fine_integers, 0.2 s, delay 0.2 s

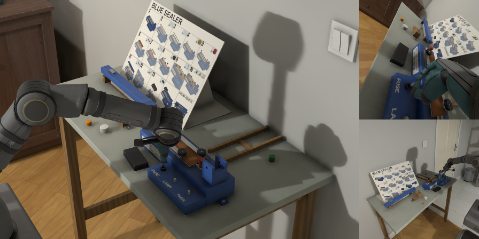R 540 -66 66, 0 0 -100, 49 87 0, 0, tips 15 31 90, 16 45 91, 5 37 53. Base. Camera -109 -1179 1018, 45 71 -54, 85 -53 0
53957,-6579,6626,-7876,-30403,-65,0,1499,3090,9008,1608,4541,9134,538,3684,5327,0,0,0

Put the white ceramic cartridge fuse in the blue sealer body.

53982,-6461,6312,-7815,-30164,-165,0,1571,3499,8843,1675,4111,8968,535,3686,5317,2,-1,-1
